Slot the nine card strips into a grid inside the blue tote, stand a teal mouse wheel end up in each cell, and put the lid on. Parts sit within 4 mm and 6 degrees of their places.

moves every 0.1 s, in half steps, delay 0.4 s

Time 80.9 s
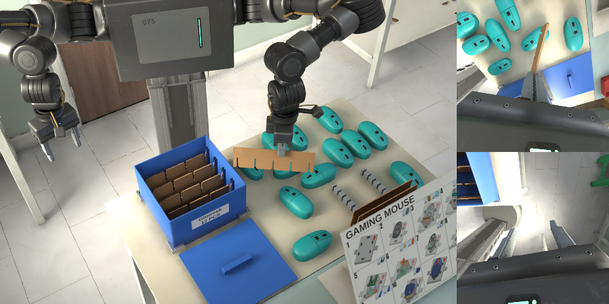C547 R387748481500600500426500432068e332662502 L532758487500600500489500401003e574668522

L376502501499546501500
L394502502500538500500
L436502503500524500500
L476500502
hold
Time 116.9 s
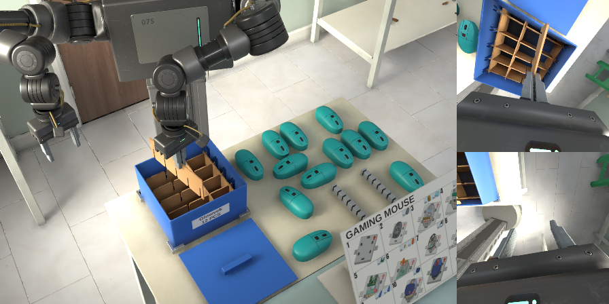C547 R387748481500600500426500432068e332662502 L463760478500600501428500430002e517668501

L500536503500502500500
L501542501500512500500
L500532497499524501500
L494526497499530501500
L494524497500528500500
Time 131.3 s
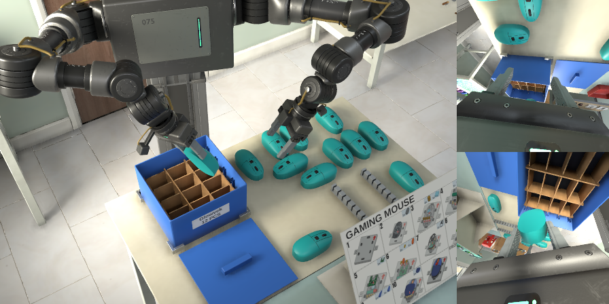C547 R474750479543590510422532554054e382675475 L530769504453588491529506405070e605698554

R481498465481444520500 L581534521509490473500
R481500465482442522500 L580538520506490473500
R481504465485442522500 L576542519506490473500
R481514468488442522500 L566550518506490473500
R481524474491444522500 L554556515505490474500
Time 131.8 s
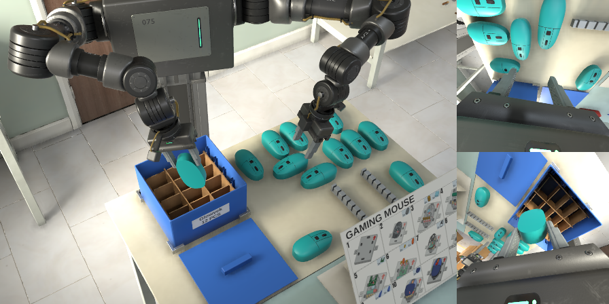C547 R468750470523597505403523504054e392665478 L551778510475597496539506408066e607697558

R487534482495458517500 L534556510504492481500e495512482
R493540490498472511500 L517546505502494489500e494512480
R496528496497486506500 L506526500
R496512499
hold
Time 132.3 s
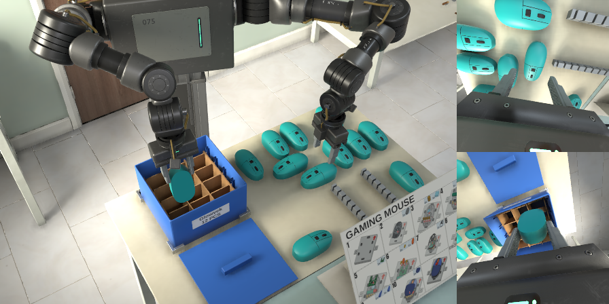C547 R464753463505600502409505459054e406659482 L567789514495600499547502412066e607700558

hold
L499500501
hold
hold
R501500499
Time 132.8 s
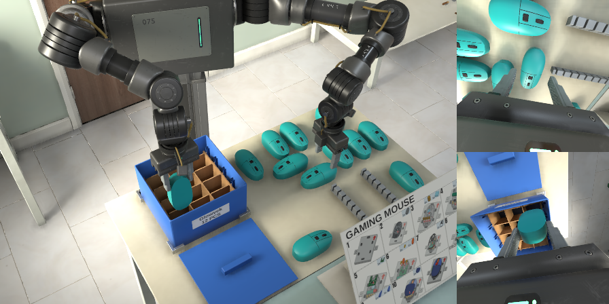C547 R463758461499600500415499447054e410661482 L569795515500600501549501413066e606702556

L499500501
hold
hold
hold
R499524501 L500510500
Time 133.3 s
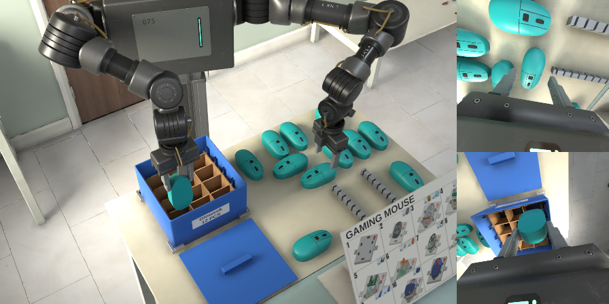C547 R463758461499600500415499447054e410661482 L569795515500600500549501413066e606702556

R497548503 L500522500
R497564503501500501500 L500534500500502500500
R499564501e512538487 L501540499
R500560500e511538488 L503542500
R501558499e511540488 L501540501
R503560497e511544488 L499536501
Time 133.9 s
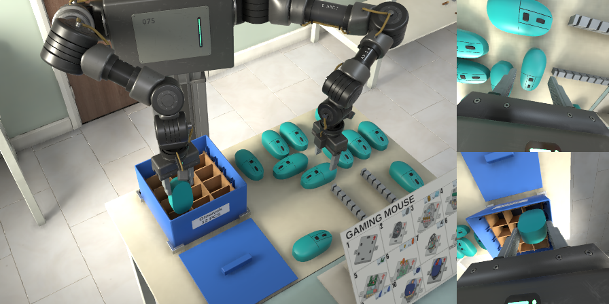C547 R463765462499600500415499447054e411665481 L569798515500600500549501413066e606703555

R501564496 L499534501
R500562497 L500528500
R500554500e495554485 L500522500
R500540503 L500520500
R499528501 L499518501
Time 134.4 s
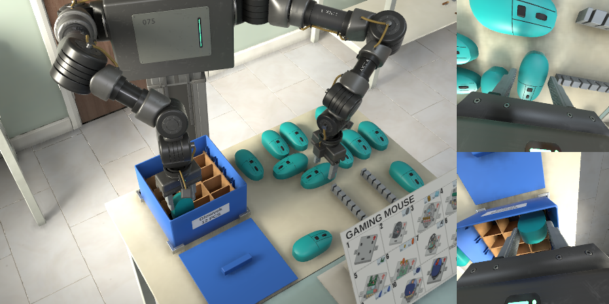C547 R464781461499600501415499447054e414675478 L569808515500600501548501413066e605708554

R499514499
R500506500 L500504503
hold
hold
hold
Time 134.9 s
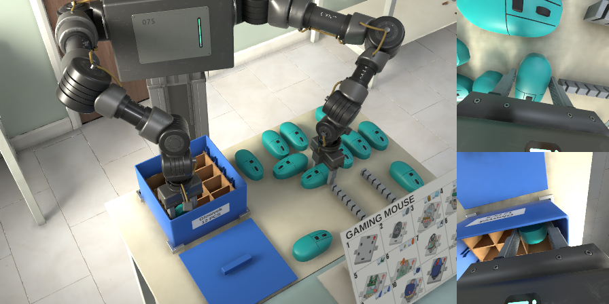C547 R463792461499600501415499447054e415686475 L569814515500600501548501412066e604712552

hold
hold
L501498499
hold
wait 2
R500500500501500499510 L499498501500500500460
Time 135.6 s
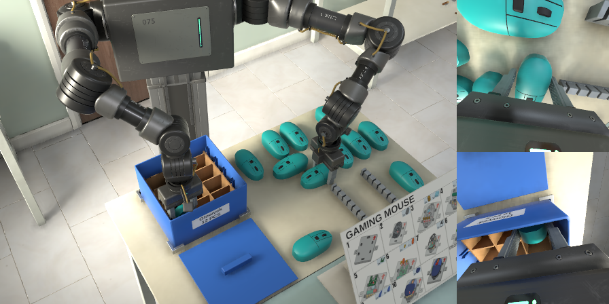C547 R464792461499600501415499447054e415687475 L569814515500600500548501413066e604712553

R500500500501500499504 L499498501500500500460
L499500499499500499460
L499500499500500500460
L500500500500500500490
L500500500500500500490
R500490500 L500490500500500500490
R499472501 L500472500
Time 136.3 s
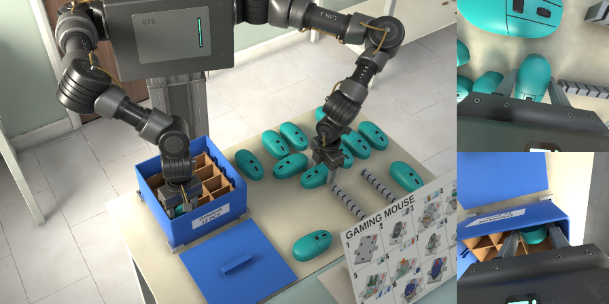C547 R464792461499600501415500447058e415687475 L569814515500600500548500412060e604712553

R500448500500504500500 L500450500
R500426500500508497500 L497430500499502501500e507460512
R501422501503522491500 L489422498499504507500
R503434503505538486500 L477420495498506514500
R504446504506550481500 L460428490496508521500
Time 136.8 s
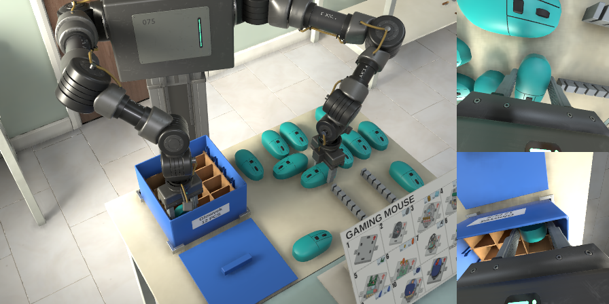C547 R464791461499600501415500447058e414686475 L569813515500600500548501412060e605711553

R506450508509556478500 L443438485495510523500
R508452515511556480510e439490495 L429452482495510523500
R509454522514554480500 L422462481495508523500
R514458529516554480500 L419470481495508523500
R514464535519554480500 L419472481495508523500
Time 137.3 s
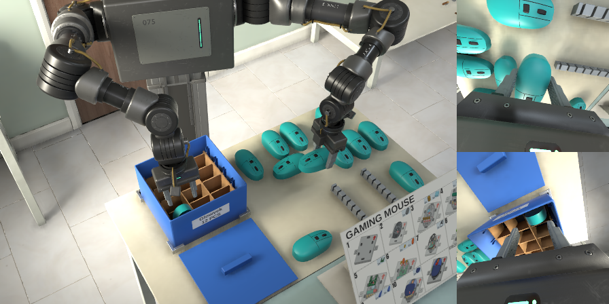C547 R464773462508600503405509469058e404677475 L565793514491600498545502411060e607702559

R515466539521554481500 L417470477492508523500
R515468542523552481500 L416470479492508523500e491498478
R515470542525550482500 L417470480492508523500e489494476
R515470542528550482500 L419470481492510523500
R514470543529550484500 L420470480491508522500
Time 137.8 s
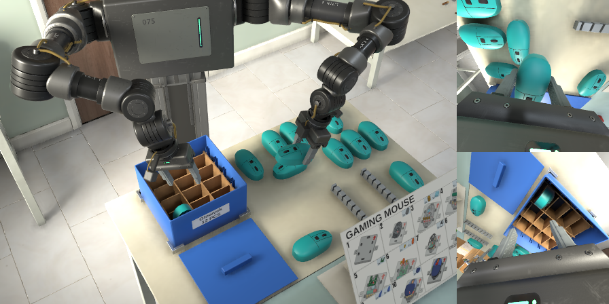C547 R467762467528596506405527519068e389677474 L546784509472596495537506407060e606700555

R515470542531550482500 L419472479491508522500
R514470543532548483500e463520501 L417470480491508522500
R513470542535546483500e465518503 L419470481491508522500
R515470542536544482500e470520502 L420470480491506522500
R520472543538542483500 L420468480491506522500
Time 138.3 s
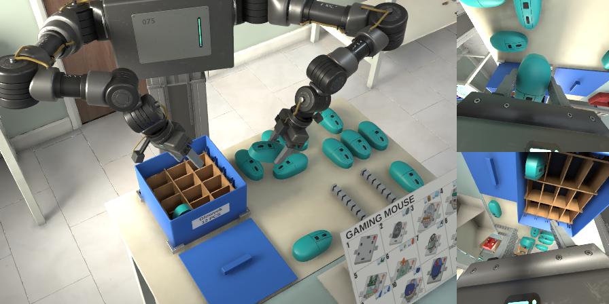C547 R471754478546588509429530564068e378682473 L525776504454588491529506404060e603700549

R521482536536538485500 L424470481491506522500
R522496526531532488500 L436474484491506519500
R519504515522522491500 L454482487493504513500
L479490494
R503502503
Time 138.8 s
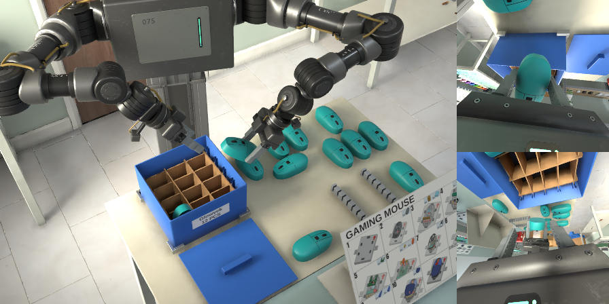C547 R475746489563577512465514593068e370687473 L505769498438578488522503402060e599703540

hold
L500500503
R501502501
R514518502501498499500
R528536505
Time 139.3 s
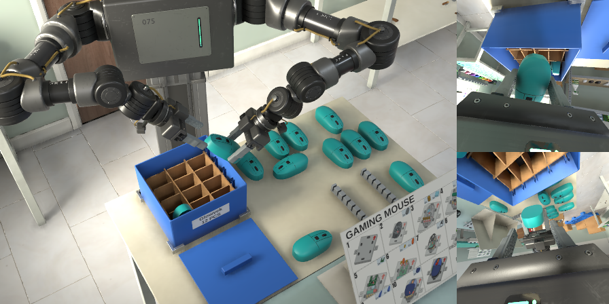C547 R479746492570571513481500598068e369693473 L495765495431571487519500402060e596705536

R540546507
R541542506
R530530506
R513514504499500499460
R501504501499500499460
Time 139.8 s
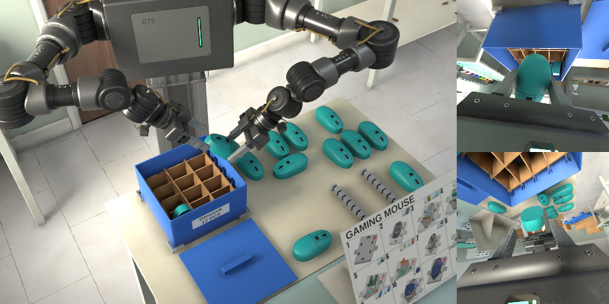C547 R481750493570570514480500598068e372696472 L495765496431571487519500402060e596705536

R499500501500500500460
R500498500500500500460
R501500499500500500490
R501500499500500500490
R500500500500500500490 L500500500500500500519
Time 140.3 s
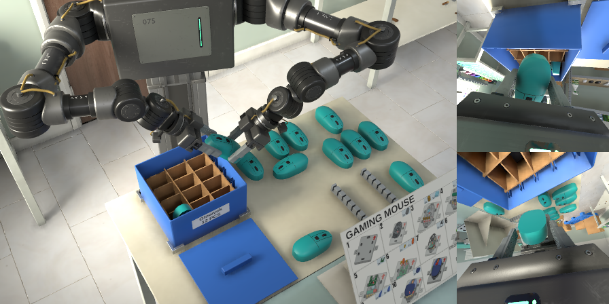C547 R487756494570570514480500598059e378702470 L495765496431571487519500402060e596705536

hold
hold
hold
R500498500
hold
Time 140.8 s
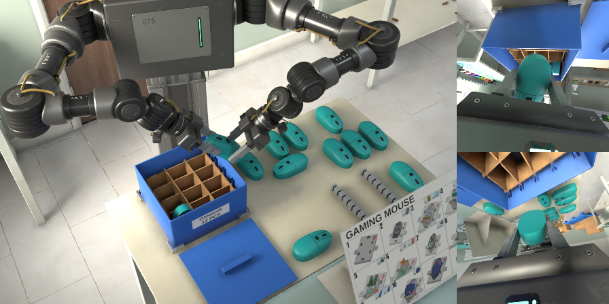C547 R488756494570570515480500598054e378702471 L495765496431571487519500402060e596705536

R496494499 L501498501
R480480495 L511486502
R463464490497498500500 L527476501
R466466484483484506500 L548472490501500499500e522474532
R478480482468468511500e507440504 L562480478504498496500e516472529
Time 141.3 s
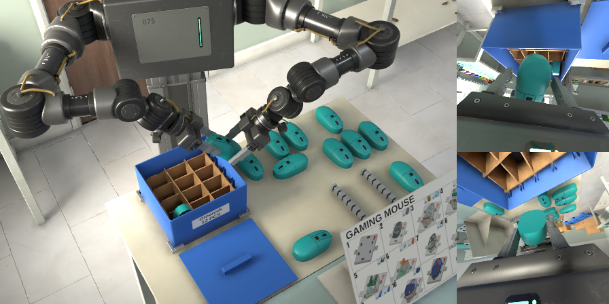C547 R488756494570570514480500598054e379702470 L495765496431571487519500402079e596705536

R492494476461458515500 L568498460507496487500
R498498473460454517500 L563520447509494481500
R498502473461452518500 L557532439512492476500
R495500470462452517500 L555534439513490474500
R495498473465452517500 L553534440511490474500
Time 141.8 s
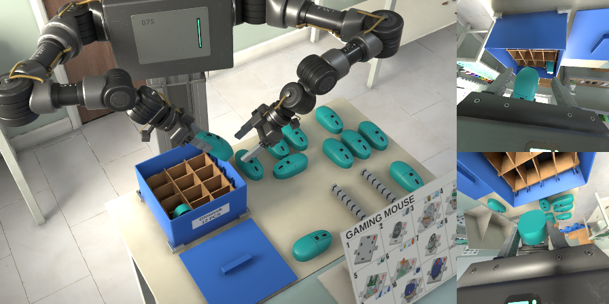C547 R481750491565575513466513593054e375693472 L505760493432573487520501402079e599701542

R496498475467450518500 L556534440509490473495
R498498476469448518500e551448515 L557534439509488473500e459478450
R498500473471448519500 L557534439509488473500
R496498475474446519500 L556536437509488473500
R496498475477446519500 L555534439509488473500
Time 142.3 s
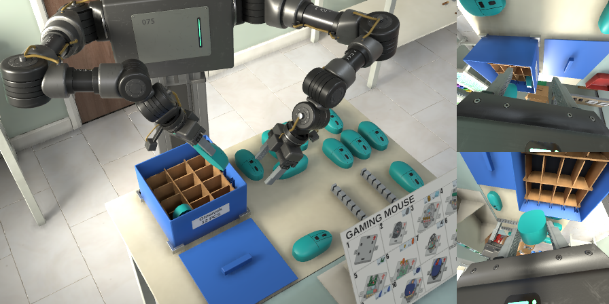C547 R480750484547588510428531563054e385681473 L520768478449586491528506404079e594697534

R495500473478444521500 L555534439509488473500
R495502473481444520500 L557534439506488473500
R496506475482444522500 L556538440506488473500
R496508477485442522500 L553542443506488473500
R497514480488442522500 L547552450505488472500
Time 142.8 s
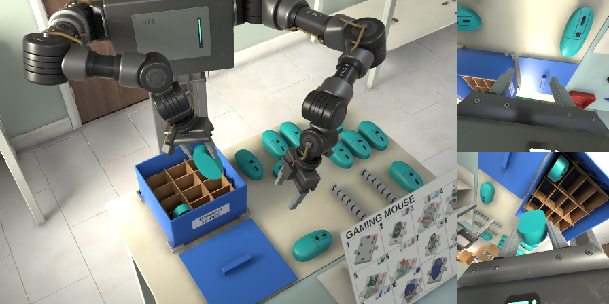C547 R480750477528596507405526515054e399669477 L535776463470595495539507408074e583693521

R495520485489444520500 L540558458503490473500
R495530490493456516500e553496520 L527558474502492480500
R497534494496472510500 L515548487501496487500
R498524496499488504500 L506532497
R500510500499496501500 L499512499500500497500
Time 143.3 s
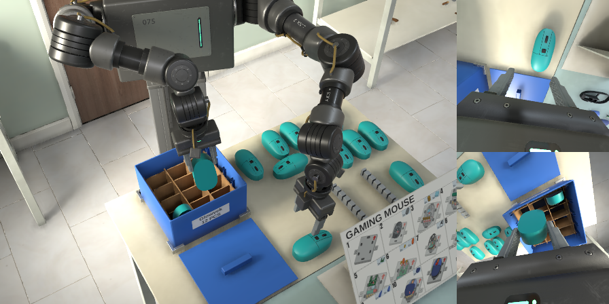C547 R479753471507600502407507464054e414663483 L548787449492600499549503413074e566696508

hold
hold
hold
hold
R497524503501500501500 L499512501
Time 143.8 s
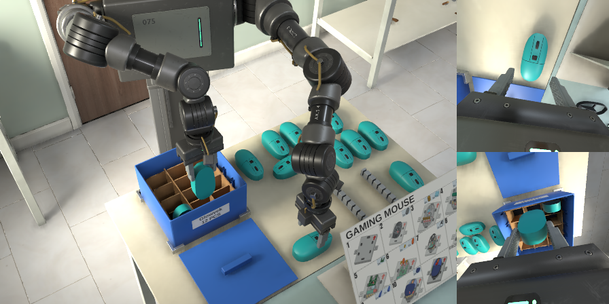C547 R478759470500600500415500448054e422663485 L551795446499600501552501414074e558703503

R496548504 L499522501
R497564506 L496534502
R499564504 L497540500
R500564503501500501500 L499542501
R500562500 L500540500
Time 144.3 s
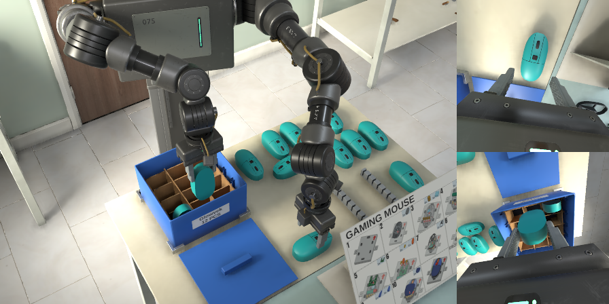C547 R478761470499600501415500448054e422664485 L551796447500600500552500414074e558703503

R503560497 L500538500
R503564497 L499536501
R500562497 L500530500
R500554500 L500524500
R499540501e500540492 L500520500
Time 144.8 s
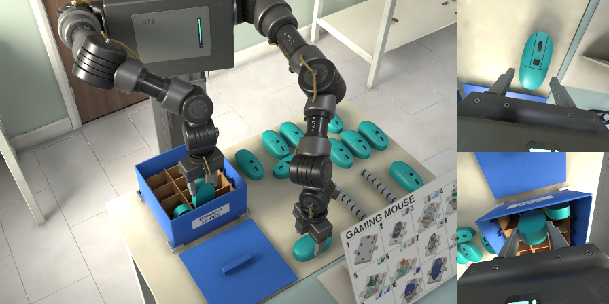C547 R478776471499600502415500448054e425675482 L550805446500600500552501414074e555710502

R500528500e497536492 L499516501
R500514500e494518495 L499510501
L500504500
hold
hold
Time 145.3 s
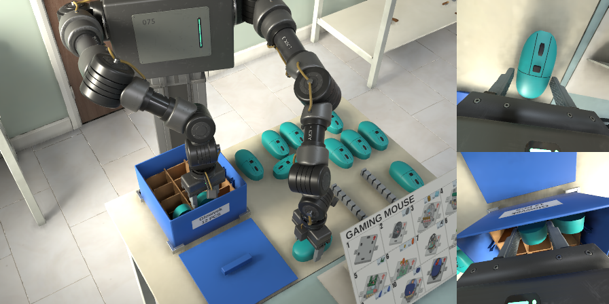C547 R478791470499600501415500448054e428687480 L550813446500600500552501414074e553716502

hold
R497500500500500500510 L500500500500500500460
R497500500500500500504 L500498500500500500460
L500498500500500500460
L500498500499500499490
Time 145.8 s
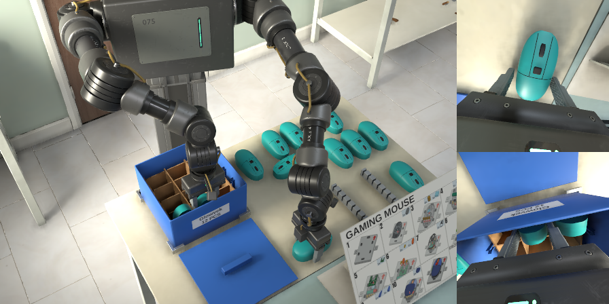C547 R478792470499600501415500448054e427689479 L550814447500600500552501414074e553717502

L500500500499500499490
L500500500500500500490
L499500501
hold
R500494500 L500482500e506480500
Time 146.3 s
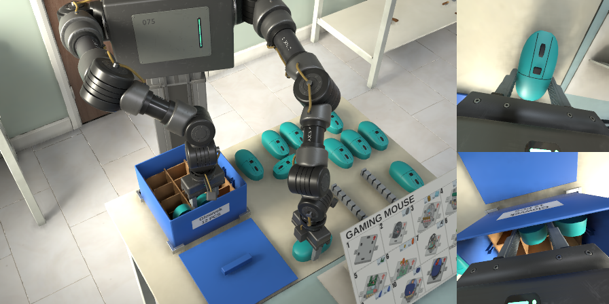C547 R478792470499600501415500448054e427689479 L550814446500600500552500414060e553717502

R501482501 L500452500e514454500
R501466501 L499428501499510501500e527438506
R499454501 L496422504499528507500
R499446501500504497500 L492430509498544511500
R501444499500512494500 L485442510496556513500
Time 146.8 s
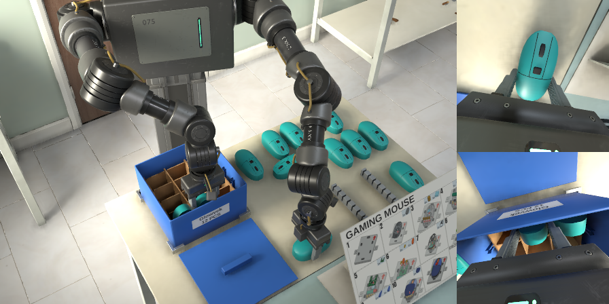C547 R478792470499600502415500448058e427689479 L550812446500600500552500414060e553716502

R503450500503522491500 L481452515493562513500
R503460500505532489500 L475458521492564512500
R501468501505538486500 L471462525491562513500
R503470503505540486500 L466468531489562512500
R503468506508540486500 L464474532488562513500
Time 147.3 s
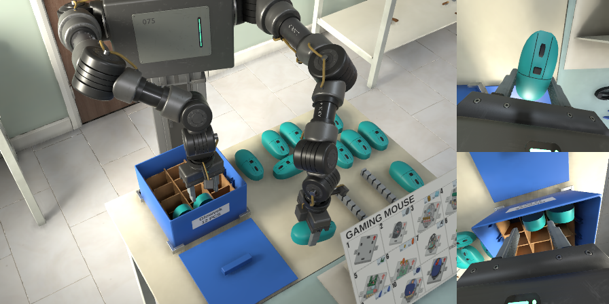C547 R478781470501600501413501451058e424682479 L549796448494600499527500404060e561701505

R502468507508538486500 L463480534486562512500e528472523
R500470508508538486510 L461482535485562513500
R500470511511538486500 L460480537483560512500
R500470511512538487500 L461480535481560512500
R500472514512538487500e456500494 L461480535481560512500e536502526
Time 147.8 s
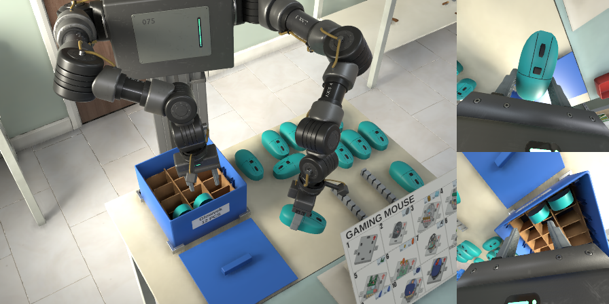C547 R479771471514599504402515484058e413680476 L540787455481598496467490406060e570692511

R498474517512538487500 L463482534479560511500e533504526
R499472518515538487500 L463482534476560511500e525496523
R496474519517536485500 L461480535476558511500
R495476520518536487500 L461480535473556511500
R495476523518536487500 L461480535472558509500
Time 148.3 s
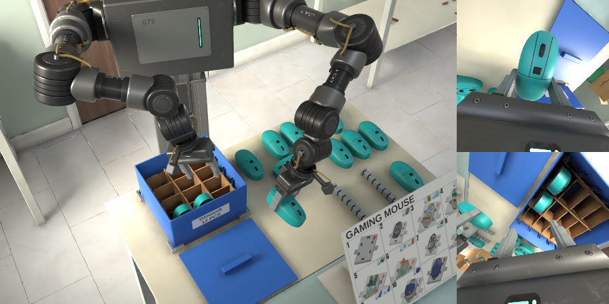C547 R479764474528596506405526519068e402680474 L530783464469595494426472439060e578688517

R497478524519534488500 L461482535472558509500
R497478524519534488500 L463480534471556511500
R495478520519534488500 L463480534469554509500
R495478523522534488500 L463480534466554510500
R495476523522534488500 L460480537465554508500e515496517
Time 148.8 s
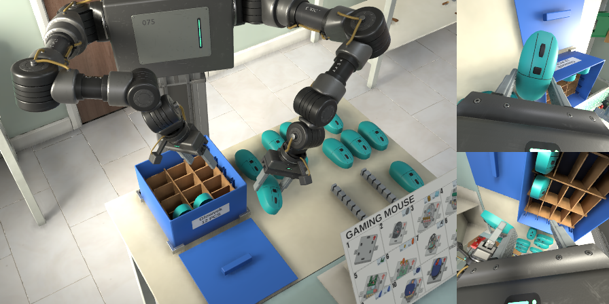C547 R478757479541591509420531552068e390683472 L521778472458590492410457492060e583687523

R495476523524534489500 L461480535464554510500e515496517
R496476521524532489500 L461480535462552508500e513498515
R496478521525530488500 L464482535462550508500e513502515
R497476524525530488500 L461480535461550507500
R497480524527530489500 L463480534461550507500
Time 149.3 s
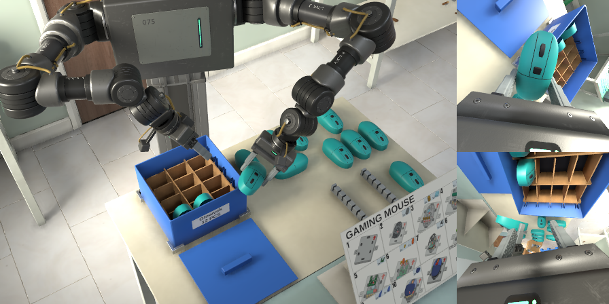C547 R477751484553584510444526578068e380687472 L511773481447584490423457546060e588686528

R502484524527530489500 L461480535458550507500
R508492521525524491500 L464480535458546507500
R512500514521520492500e492518500 L466482534458544507500
R511504505514512494500 L474486525468532505500
L486492515483516503500
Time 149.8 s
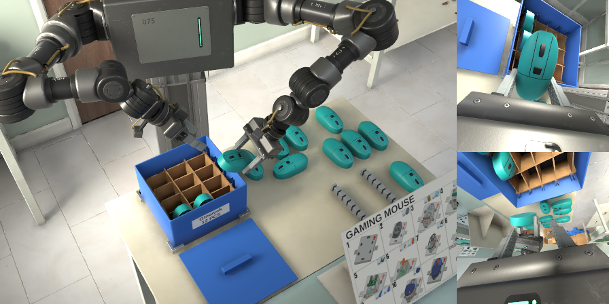C547 R476746490564576512470510595068e372691472 L501768490437577488455477586060e590686531

hold
hold
hold
R516518504
R534536507
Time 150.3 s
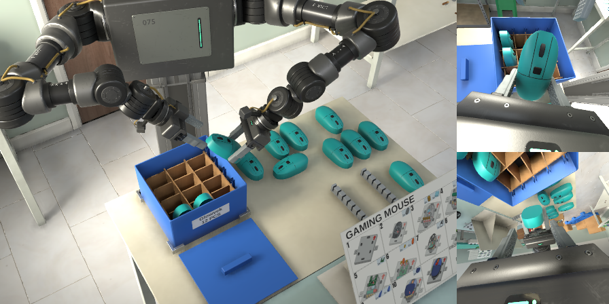C547 R478746492569571514482499598068e369696472 L495765496431571486481500598060e593689533

R544548511500498500500
R543544507 L501500499
R528528505
R513514504499500499460
R503502503499500499460
R499500501500500500460
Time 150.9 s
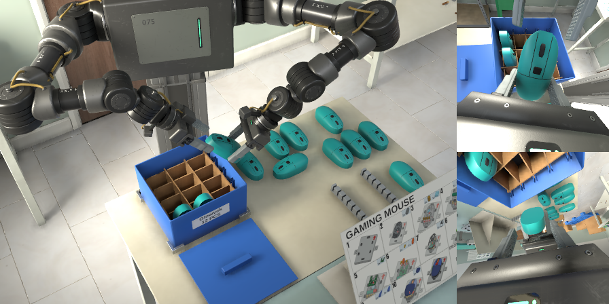C547 R484752494569571514481499598068e375700471 L495765496431571486481500598060e593689533

R500498500500500500460
R500500500501500499490 L501500499500500500519
R500500500501500499490
R499500501500502500490
hold
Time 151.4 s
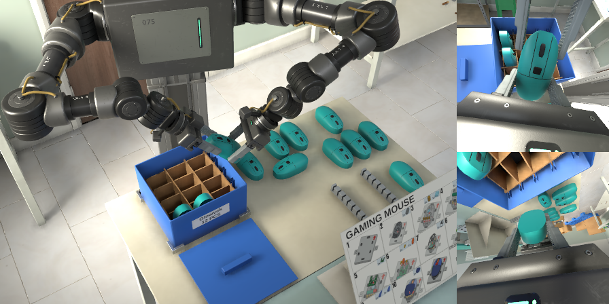C547 R488756494569571514481499598054e379704470 L495765496431571487481500598060e593689533

R499498501500500500500
hold
R499496499 L504496501
R483478495 L521482506e512482522
R467462488497498500500 L547468514503498500500e530478550
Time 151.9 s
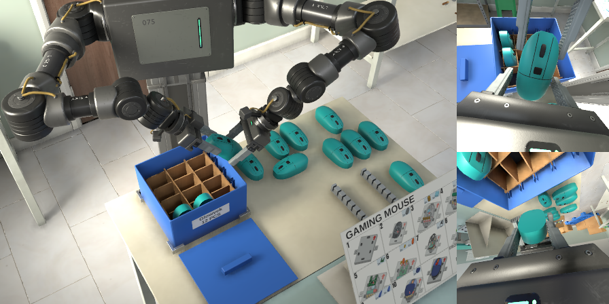C547 R488756494569571513481499598053e379704470 L495765495430571487481500598079e593689533

R474464487483484506500 L570472527513488495500e545492572
R494482486466466512500 L588488538525476491500
R511494486460456517500 L595510545535464486500
R516500483460454517500 L595526545540456483500e533506564
R515500484462454517500 L589534545542452482500e529516557
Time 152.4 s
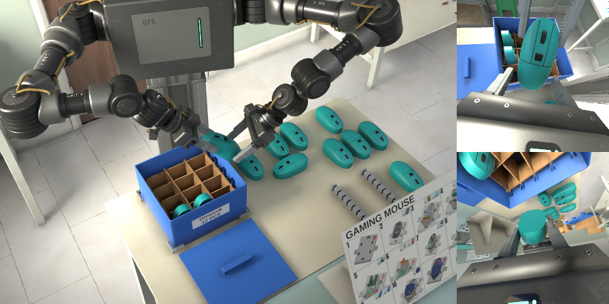C547 R484752493569571514481500598053e376701471 L500762496431571487481499598079e595686538

R511500483462452517500 L586532548540450480500e523512554
R511500486465450517500 L585532550538450480500e516506550
R511500486468448517500 L588532550535448481487e517510552
R514500485469448518500 L591534549533446479500e516516550
R512498484471448519500 L591532547530446479500e514522549
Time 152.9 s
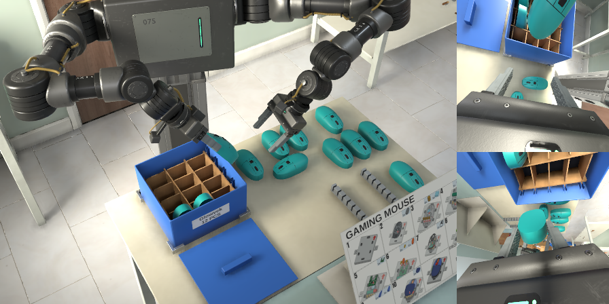C547 R486750489555583512447524581053e386687471 L522764507443581488450477584079e605688557

R512500484474446519500 L591532547528444479500e512528552
R512498484477446519500e565454528 L588530547526444478500
R511502486479444519500e567458530 L589532548523442478500
R511502486481442520500 L589532548522440477500
R509508487484444520500 L589532548519440477500
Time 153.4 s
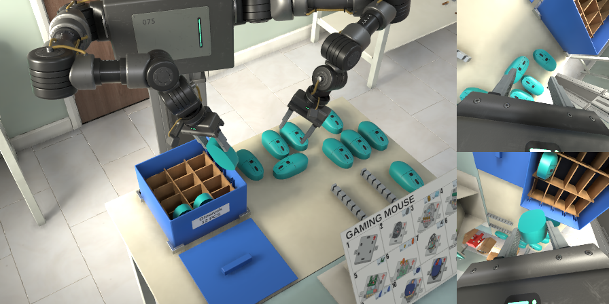C547 R489750485537593508414531540053e402676475 L544772519461592492416468544066e609692571

R509510487485442522500 L589534545516440477500
R507516487488442522500 L585544544513440477500
R504520490491444522500 L575554540512442476500
R501528493493458516500 L555562529508452480500
R501534496496472510500 L532560516504466484500
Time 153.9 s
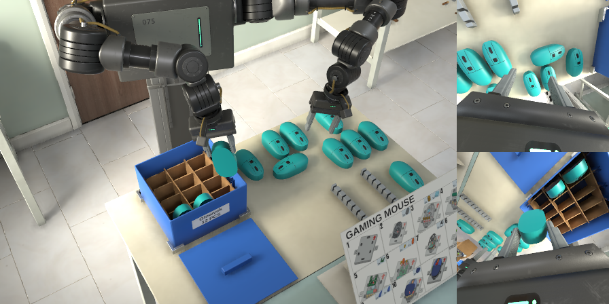C547 R492751481517598504402517489053e419666483 L566780531481598496402480491066e612697583

R500526497499486504500 L511538505503482491500
L501512501
R497500500 L499500501
hold
hold
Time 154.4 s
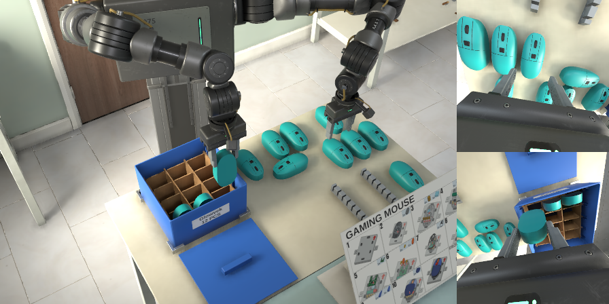C547 R493756479501600501413501451053e434665490 L582792540497600499413497450066e612702588

hold
R499524501 L499510499
R497548506501500501500 L497522500
R499564507 L494534503500502500500
R499562504e507528493 L496538504e500516492
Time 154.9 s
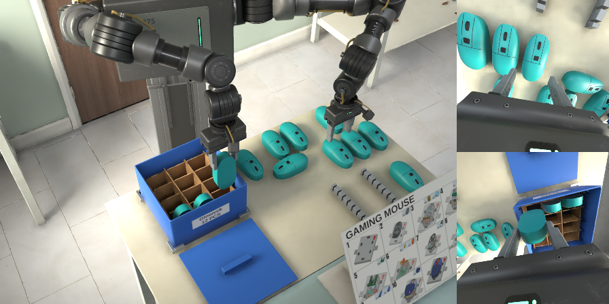C547 R493758479500600500415500448053e435666491 L583795540500600500416500446066e612703587

R501560501e508536491 L499540501e500520492
R500558500e510542490 L499538501e501520490
R501562499e508552488 L500536500
R501564496e507560487 L500534500
R501562496e505560489 L500530500
